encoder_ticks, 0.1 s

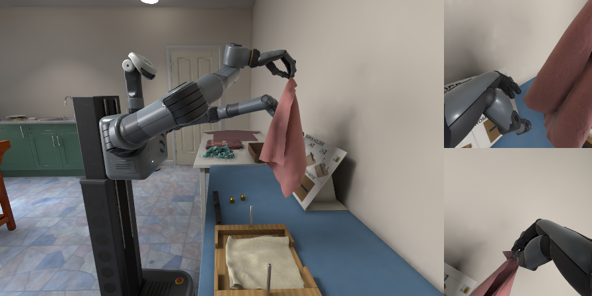R joints 103 51 -62 99 39 -75 71, 660 -2 565, 68 5 -73, 73 6 68, 0, tips 16 45 121, 24 54 124, 6 54 124, -13 49 121. L joints 78 58 -56 74 120 -57 19, 699 101 300, -25 -64 -73, -92 38 -2, 59, tips 17 -9 124, 27 -85 124, 6 -85 124, -16 -85 121. Torso joints 600. Base. Camera 460 -875 502, -6 97 -25, 100 6 0
3223,2623,1340,3175,2490,1193,2855,0,16,45,121,24,54,124,6,54,124,-13,49,121,2940,2703,1411,2890,3412,1400,2265,59,17,-9,124,27,-85,124,6,-85,124,-16,-85,121,600,0,0,2048

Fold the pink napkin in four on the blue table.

3223,2624,1340,3176,2490,1193,2856,0,21,68,109,23,38,117,6,46,120,-13,50,121,2969,2600,1424,2763,3412,1361,2225,60,17,-9,124,27,-85,124,6,-85,124,-16,-85,121,600,0,0,2048
